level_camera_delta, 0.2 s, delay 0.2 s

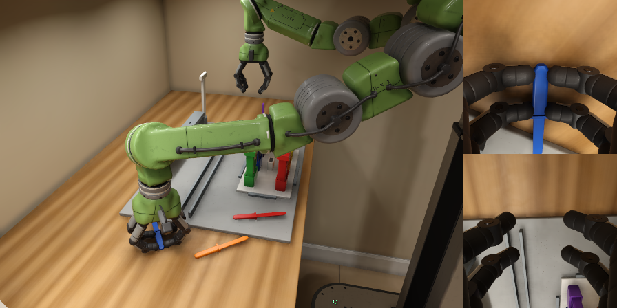R 71 410 1186, 0 100 0, 97 0 -25, 41, tips 19 -28 147, 18 29 147, -18 28 146, -18 -29 146. L -155 550 593, -6 99 11, -93 -2 -36, 8, tips 18 13 130, 18 -12 129, -18 -12 130, -18 12 130. Base. Camera 549, 0 49 87, 100 0 0

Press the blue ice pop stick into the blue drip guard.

R500500500500500500499t500499499i500500500m500500500r500500500 L509466515500501515492t500496498i500509496m500510494r500489495 B500500500
